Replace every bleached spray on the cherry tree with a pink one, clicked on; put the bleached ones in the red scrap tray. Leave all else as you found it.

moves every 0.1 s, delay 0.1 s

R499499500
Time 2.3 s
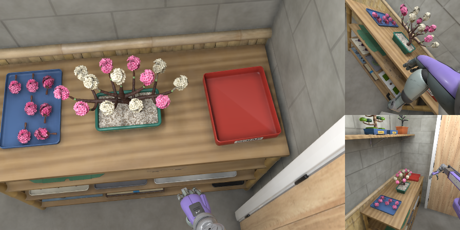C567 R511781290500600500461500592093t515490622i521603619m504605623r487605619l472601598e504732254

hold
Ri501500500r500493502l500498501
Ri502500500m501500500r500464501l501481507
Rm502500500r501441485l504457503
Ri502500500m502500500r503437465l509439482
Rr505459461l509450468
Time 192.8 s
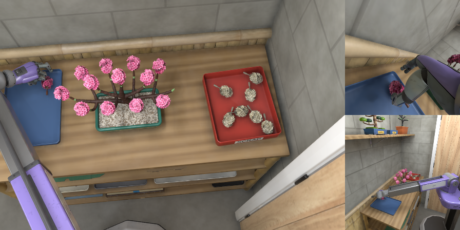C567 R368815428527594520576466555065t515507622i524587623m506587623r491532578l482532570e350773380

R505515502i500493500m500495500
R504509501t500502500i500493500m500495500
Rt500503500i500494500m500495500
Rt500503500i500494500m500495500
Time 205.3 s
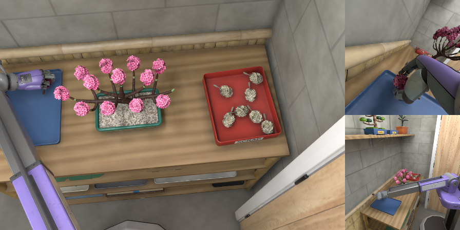C567 R373815425525592531594469517040t515516622i523570623m506572623r492529569l484530559e350774381

R499497496492495501500t500519496r500500496
R498495491486489503500t500518497
R497494486481481505500i499493499m500489497r500500497
R495493481480475506500t501517497r500500497
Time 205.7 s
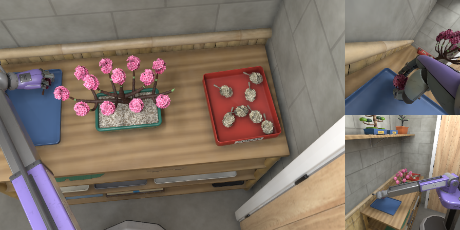C567 R372815423520596521592475531040t515516622i523570623m506572623r492529566l484531557e353768379

R493492477480470507500
R491492474482467508500
R491493473484465509500
R490493472486464509500
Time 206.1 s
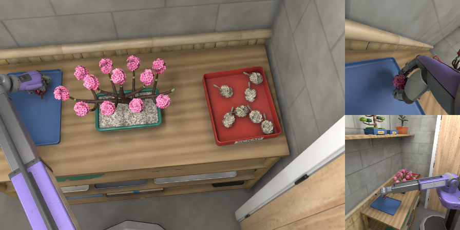C567 R368813413506600499571496570040t515516622i523570623m507572623r492528565l483531556e363759369

R490493470487464508500
R490494470488463508500
R491495470489462508500
R491496471490462507500
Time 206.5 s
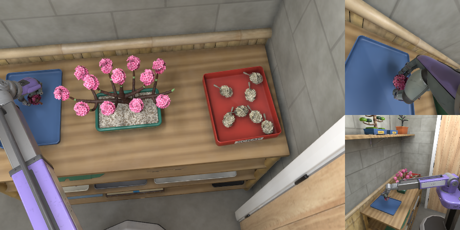C567 R363810401500599483528516595040t515516622i523570623m507572623r492528564l483531556e374753360

R491497472490462507500
R492499474490462507500
R493501476491462507500
R493503478492462507500
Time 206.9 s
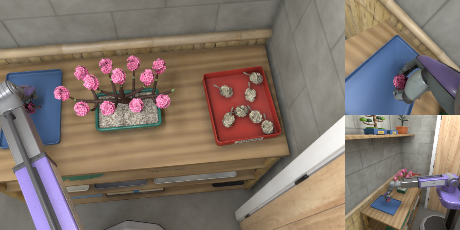C567 R360810389504596471476529593040t515516622i523570623m507572623r492528564l483531556e381751357

R493504480492461507500
R494505482493462508500
R494505484493462509500
R495506486493463510500
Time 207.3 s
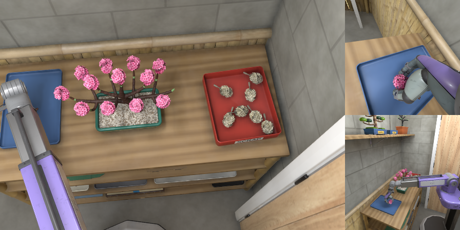C567 R357811381512593466430532564040t515516622i523570623m507572623r492528564l483531556e385754362

R496506488493463511500
R497506490494467511500
R497505492496473510500
R498505495497480508500
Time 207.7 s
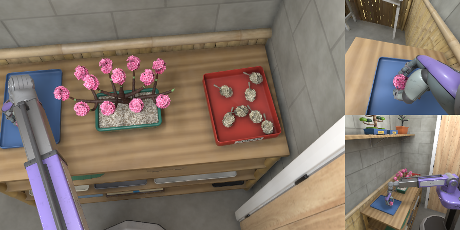C567 R355814377515593466405523522040t515516622i523570623m507572623r492528564l483531556e386759369

R500504497497486506500
R501504497498490504500
R501505497498492503500
R500508498499495502500
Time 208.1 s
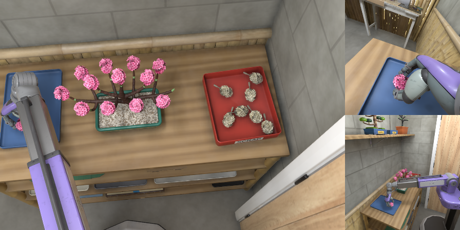C567 R354816376514593466401516504040t515516622i523570623m507572623r492528564l483531556e386762373

R501512499
R501511499
hold
hold
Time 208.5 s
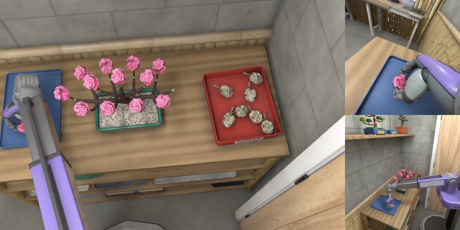C567 R354820375514593466401515499040t515516622i523570623m507572623r492528564l483531556e386766374

hold
R501500499t501513498i500495499m499491497
Rt500504500i500498500m500497500r500500499
Rt500499500i500501500m500501500r500500501l500500501
R501498500500499500500r499500500l500500499
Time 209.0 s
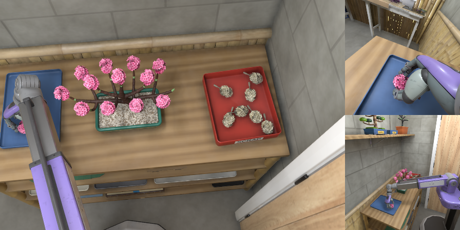C567 R354820375514593466401515499041t515515622i524570623m506572623r492528565l483531556e386766373

Ri500501500m500501500r500500499l501500500
Rt500499500i500501500m500501500r500500499l501500500
Rt500497500i500503500m500503500l500500501
R500498500t500493500i500509500m500509499r500500503l499500504
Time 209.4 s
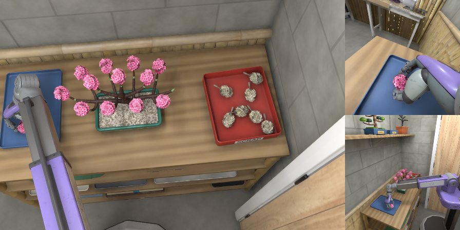C567 R354820375514593466401515499045t515514622i524572623m507575624r492528565l484531556e385766374

R500489501t500492500i500513500m500511499r500499505l499500505
R499479503500501500500t500491500i500514500m500512500r499502509l499500510
R498472504501507496500i500511500m500509500l500501510
R498472503501515492500t500498500r499503507l500501509
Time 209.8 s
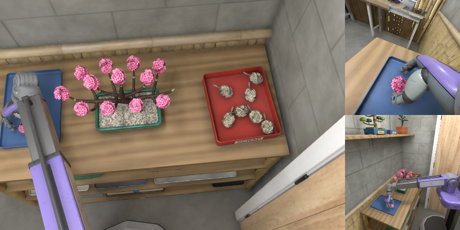C567 R354815376514593466401515500067t515504622i524586623m507587623r492529572l482531563e385760374

R498479501503523487500t500501500r500501503
R499487499504530484500t500502500r500501502
R499492497506534483500r500500501l500501502
R500495497508535484500
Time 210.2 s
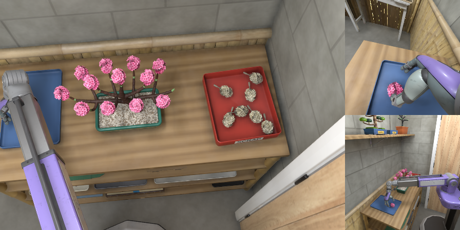C567 R353808377520591464411532533071t515504622i524590623m507590623r491531577l482532569e381751365

R501496496510535486500
R501495496511535488500l500500501
R501495494513535490500
R500495494515535491500
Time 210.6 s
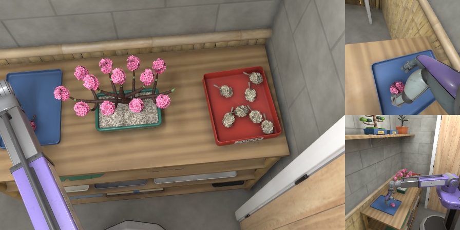C567 R353806375519592466445539574071t515505622i524590623m507590623r491531578l482532570e375748351

R501496493517535492500
R500496493518534494500
R501497491519534496500
R500497491520534497500
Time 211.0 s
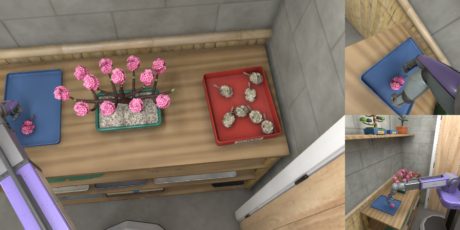C567 R353805373515597479490522597071t515505622i524590623m507590623r491531578l482532570e367748336

R501497492520534498500
R500498493521533499500
R501500493521533501500
R500500493522533502500
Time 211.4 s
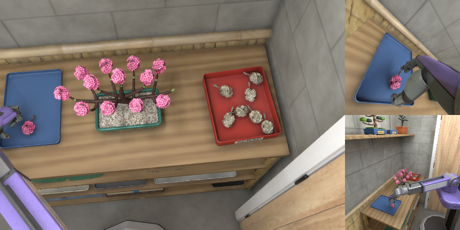C567 R352804371512599501536495593071t515505622i524590623m507590623r491531578l482532570e357754325

R501500494522532503500
R500501495523531504500
R500502496524530505500
R500503496524530506500
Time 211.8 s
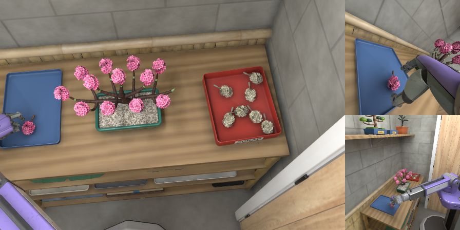C567 R352804370512595527572473564071t515505622i524590623m507590623r491531578l482532570e347762320

R500503495525530507500
R500504496525529507500
R499505496526528507500
R500506496525525506500
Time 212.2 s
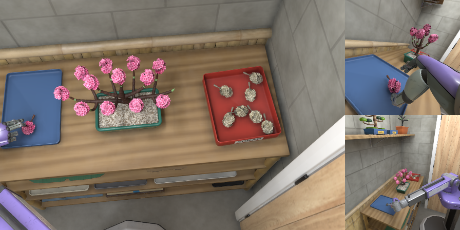C567 R352805369520583552592466518071t515505622i524590623m507590623r491531578l482532570e336771321

R501509497520521505500
R501511499515515504500
R502511501509509503500
R502509502
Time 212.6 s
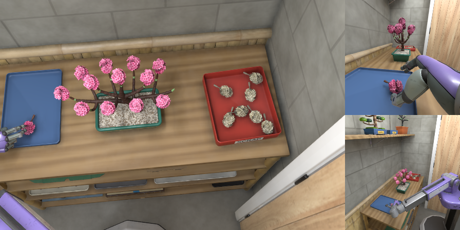C567 R352809369531569566595471485071t515505622i524590623m507590623r491531578l482532570e331779323

R502505502
hold
hold
hold
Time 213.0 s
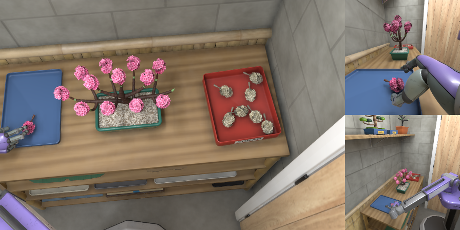C567 R353811369532568566595472483071t515505622i524590623m507590623r491531578l482532570e331780324

hold
R506493497500502499500
R511489495500505499500
R512494497500506500500
R509502501500506501500
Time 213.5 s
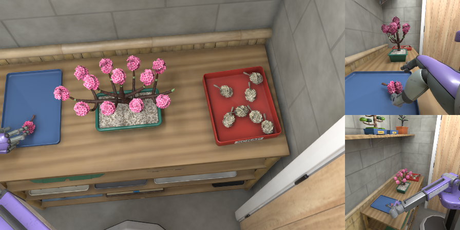C567 R356809368535568565594472479071t515505622i524590623m507590623r491531578l482532570e332778325

R506506503
R503505502500502500500
R502502501
hold
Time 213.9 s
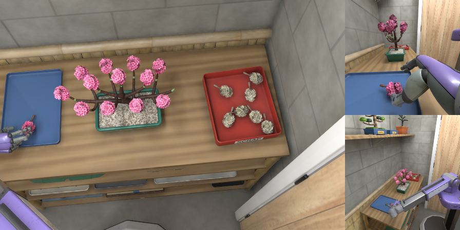C567 R357811369538568563593472475071t515505622i524590623m507590623r491531578l482532570e332780327

hold
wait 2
R503509503t500504500i500497500m500497500
R504518506500501501500t500505500i500496500m500495500
R505522508i500495500
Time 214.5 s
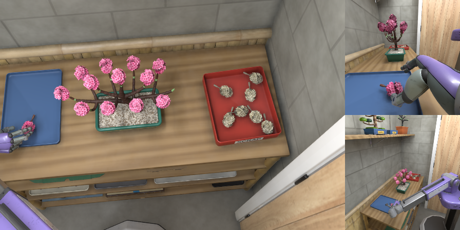C567 R358813370538568563593472475068t515506622i524589623m507589623r491531578l482532570e333783328

R505520508t500503500i500494500m500495500
R505515506t500502500i500493500m500495500
R503509503t500502500i500493500m500495500
R502503501t500502500i500494500m500495500
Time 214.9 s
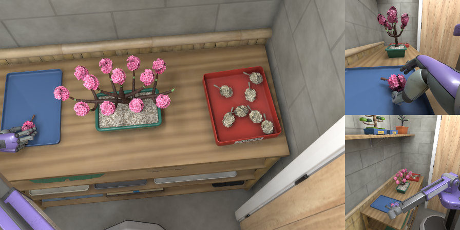C567 R359821373538568563593472474057t515510622i524581623m507583623r491531578l482532570e333789331

Rt500503500i500494500m500495500
Rt500504500i500495500m500495500
Rt500504500i500495500m500494500
Rt500504500i500496500m500495500
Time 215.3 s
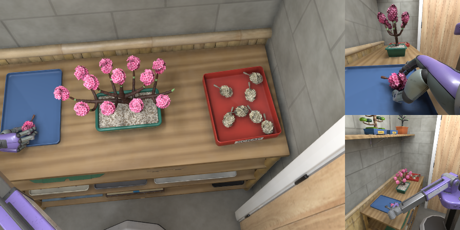C567 R359821373538568563593473474047t515514622i524574623m507577623r491531578l482532570e334789331

Rt500501500i500496500m500494500
Rt500503499i500499500m500498499
Rt501511498i499496500m500495499r500499497l501500498
Rt501520496i499494499m499492497r500499496l501499496
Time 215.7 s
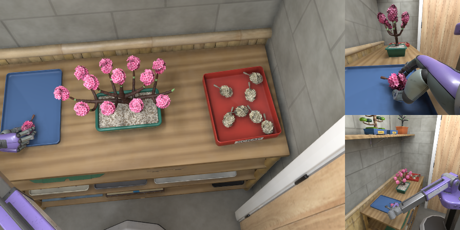C567 R359821373538568563593473474044t515515622i524572623m507574623r491531578l482532570e334789331

Rt501521495i499491498m499490497r500499496l502499496
R501496499t501522495i499488498m499487496r500499496l502499496
R500491499r500499496l502500496
R500485498r500499496l501499496
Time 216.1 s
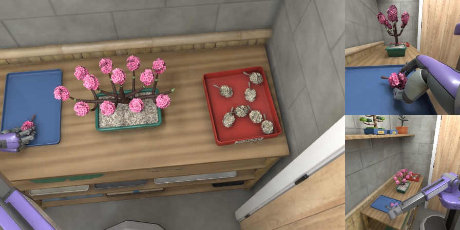C567 R359820373538568563593473474041t515517622i524572623m506574623r491530574l484531564e334788331

R500481498r500499496l501499496
R500482498r500499496l500499496
R500486498
R500492499m500488497r500499496
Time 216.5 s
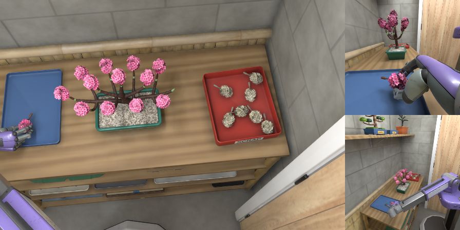C567 R359814372537568563593473474041t515517622i524571623m506574623r492529570l484530559e333782330

Rr500499496l500501498
R501499500
hold
Rt501521495r500500497
R503494503498500500500
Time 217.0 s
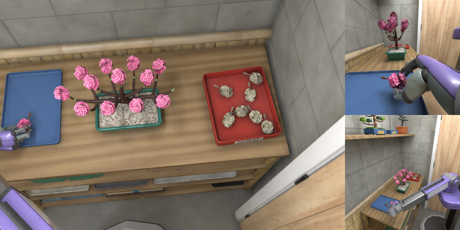C567 R359813372538568563593473474041t515517622i524571623m506574623r492528566l483531557e333782330

R506485510495501500500
R510472519491501501500
R514459526488500502500
R520450531487499504500
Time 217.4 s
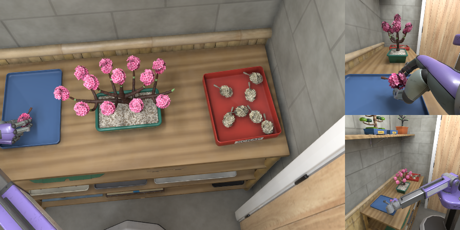C567 R362804378537575554593471477041t515516622i524571623m506574623r492528565l483531557e336771338

R525444534487499504500
R530443534487498505500
R534442533486498505500
R539444530487497505500
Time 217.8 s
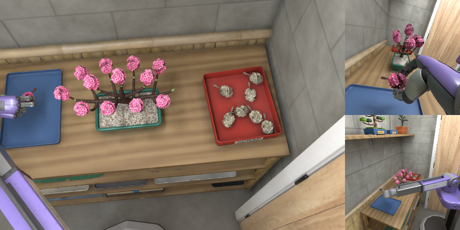C567 R373782391530587539595474484041t515516622i524571623m506574623r492528565l483531557e348746354

R542447528488496504500
R546449526489496504500
R549451524488495504500
R553453521488495504500
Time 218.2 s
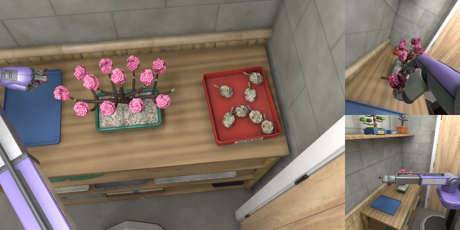C567 R390762401523594524597478494041t515516622i524571623m506574623r492528565l483531557e365724366

R555456518488494504500
R558459516488494504500
R561461514488493503500
R563465511487492503500
